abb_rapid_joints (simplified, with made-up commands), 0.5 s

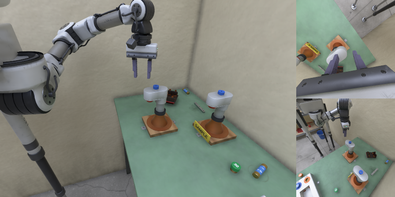R joints -72 106 64 119 -117 -104 69, 605 56 306, 0 0 -100, -84 54 0, 44. Torso joints 688. Base. Camera 398 -452 519, 36 78 -51, 91 -41 2
MoveAbsJ [-72.2,105.7,64.5,119.0,-117.0,-103.6,69.0], v10, fine, tool0;
g_MoveTo 43.6;
Set_torso [687.5];
Set_base [0.0,0.0,0.0];

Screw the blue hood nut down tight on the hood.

Stop;
